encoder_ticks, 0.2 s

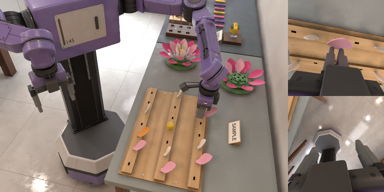R joints 152 48 41 119 -28 -92 77, 421 -212 234, 0 0 -100, 0 -100 0, 94. L joints 96 42 72 74 -50 -94 104, 592 267 68, -4 -5 -100, 71 -70 0, 11. Torso joints 696. Base. Camera 1067 -276 840, -61 37 -70, 51 86 1
3775,2592,2517,3398,1732,997,2926,94,3141,2528,2870,2894,1483,975,3229,11,696,0,0,2048

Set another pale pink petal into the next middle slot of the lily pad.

3776,2591,2517,3397,1734,996,2927,94,3200,2564,2887,2923,1533,882,3210,7,695,0,0,2048
